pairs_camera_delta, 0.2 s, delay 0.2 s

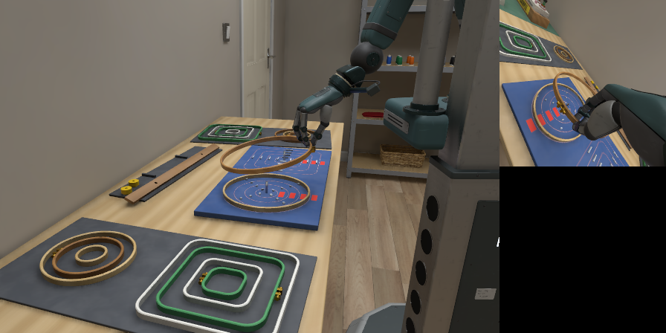R 149 -64 934, -10 94 33, -99 -5 -16, 0, tips 15 39 124, 22 54 125, 4 54 125. Base. Camera 400, 0 -94 -34

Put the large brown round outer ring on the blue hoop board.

position x=+4 y=+8 z=-24 rotation rx=-0.5 ry=-2.9 rz=-0.9 grip=-1 thumb thumb_x=+0 thumb_y=+12 thumb_z=-4 index index_x=-1 index_y=-10 index_z=-4 middle middle_x=+1 middle_y=-7 middle_z=-4 | base forward=+0 left=+0 turn_left=+0.0
